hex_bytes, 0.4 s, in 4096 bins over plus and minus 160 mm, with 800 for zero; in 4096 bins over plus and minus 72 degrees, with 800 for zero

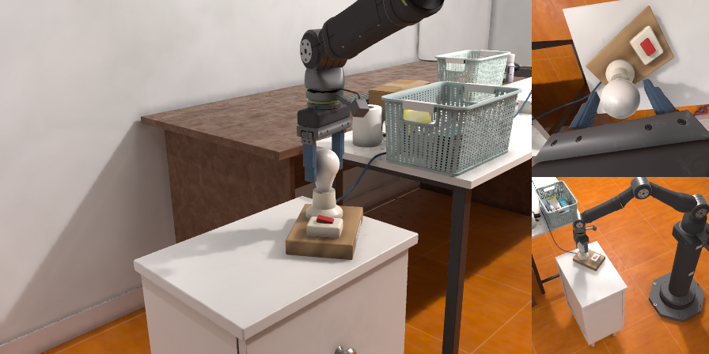R 98 325 997, -1 100 0, -63 0 -77, 80. Camera 450, -1 32 95, 100 4 0

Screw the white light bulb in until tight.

8A98554DC8797147F8454
